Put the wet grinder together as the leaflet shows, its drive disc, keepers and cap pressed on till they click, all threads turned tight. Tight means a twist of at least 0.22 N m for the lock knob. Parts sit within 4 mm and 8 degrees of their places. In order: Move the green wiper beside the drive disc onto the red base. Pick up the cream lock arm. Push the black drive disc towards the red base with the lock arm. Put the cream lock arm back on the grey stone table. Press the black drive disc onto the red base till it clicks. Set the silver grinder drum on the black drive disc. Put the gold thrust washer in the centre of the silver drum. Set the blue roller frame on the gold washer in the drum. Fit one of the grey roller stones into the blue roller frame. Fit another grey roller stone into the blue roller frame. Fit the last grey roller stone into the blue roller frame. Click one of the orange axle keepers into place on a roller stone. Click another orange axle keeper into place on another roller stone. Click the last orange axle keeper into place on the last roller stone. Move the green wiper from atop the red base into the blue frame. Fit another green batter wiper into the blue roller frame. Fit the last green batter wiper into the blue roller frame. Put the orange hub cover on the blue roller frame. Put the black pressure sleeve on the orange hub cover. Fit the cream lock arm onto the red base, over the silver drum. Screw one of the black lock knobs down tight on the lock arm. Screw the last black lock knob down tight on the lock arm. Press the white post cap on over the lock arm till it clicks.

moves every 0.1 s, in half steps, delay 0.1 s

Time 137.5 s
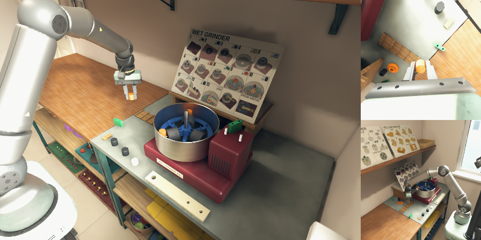C537 R448624459501600500400501491026e422525382

R571452408498478500500
R564466398498476500500
R559478391500476500500
R559486387500474500500
R557494385498474500500
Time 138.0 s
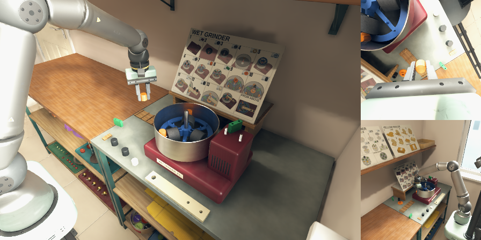C537 R466612433500600501405500469026e423515363

R557500385498476500500
R565504392500476498500
R578510401500474498500
R591516416498472500500
R605522433500472500500
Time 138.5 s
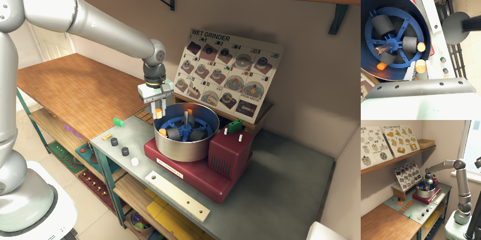C537 R484612402500600500416500446026e423512350

R614526452500474500500
R618528470500474498500
R611530487500478498500e586554499
R596526496500482498500
R570518500500488498500
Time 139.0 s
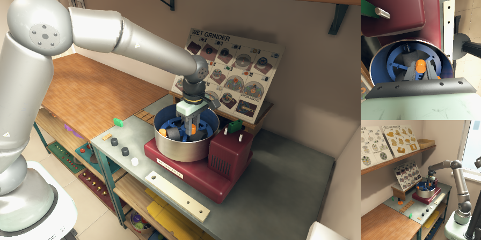C537 R515619391499600500431500427026e444523349

R543512505500492498500
R520506502
hold
hold
hold
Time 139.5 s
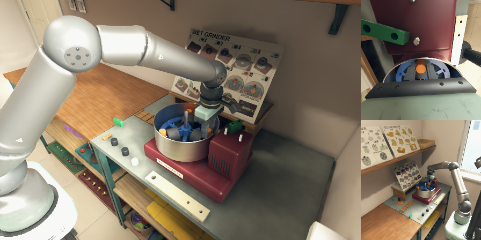C537 R526622391500600500436500423026e453530349

hold
R500508502
R500518502
R500520502
R500518500
R500518500
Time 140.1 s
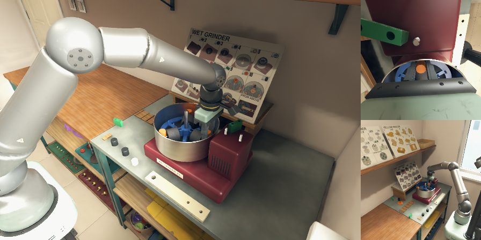C537 R526625391500600500436500423026e454531350

R500518500502500502500
R500516500507500507500
R502516500511500513500
R500518500513500515500
R500520500511500513500
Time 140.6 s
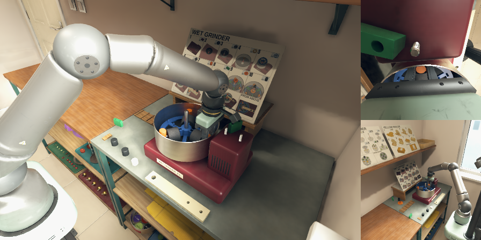C537 R526629391495600504436500423026e457533348

R500528500
R500534500500500504500
R498534500
R498532500
R498520500496500496500
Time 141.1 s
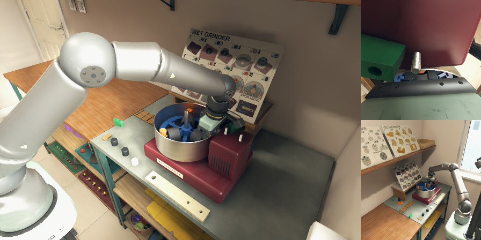C537 R526630391489599510437501423026e460536346

R498506500491500491500
R498496500487500485500
R498490500487500485500
R498490500491500491500
hold
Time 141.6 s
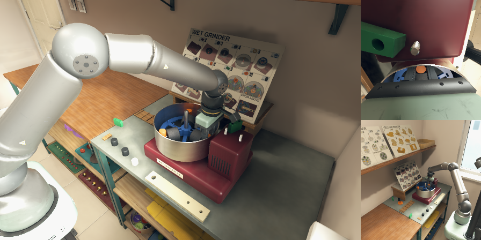C537 R526628391499600502437501423026e455532349

hold
hold
R500496502500500500511
hold
R500500500
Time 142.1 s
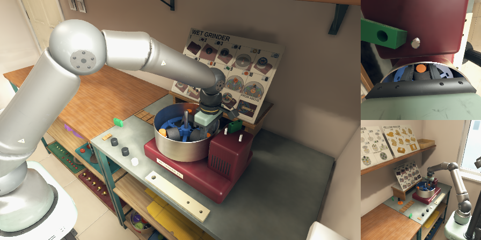C537 R526628391501600500437500423037e454531350

hold
R500494500
R500478500
R498462498500504500500
R496446496500514500500
